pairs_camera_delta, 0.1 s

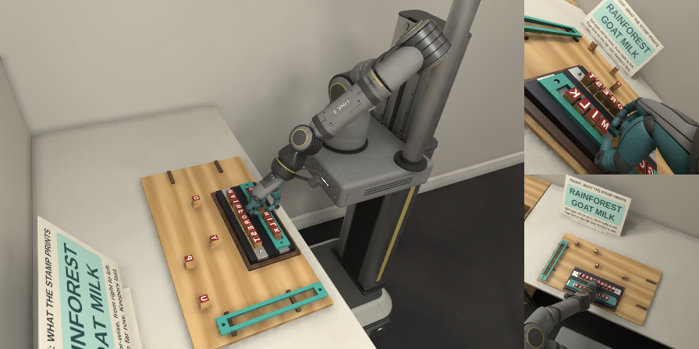R 2 97 1012, -4 78 63, -92 22 -33, 12, tips 14 22 90, 15 57 90, 5 37 62. Base. Camera 754, 5 -77 -63

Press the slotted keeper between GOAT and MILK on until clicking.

position x=+0 y=+7 z=+7 rotation rx=+0.1 ry=+0.1 rz=-0.1 grip=+1 thumb thumb_x=+0 thumb_y=+0 thumb_z=+0 index index_x=-1 index_y=+1 index_z=+0 middle middle_x=+0 middle_y=+0 middle_z=+0 | base forward=+0 left=+0 turn_left=+0.0
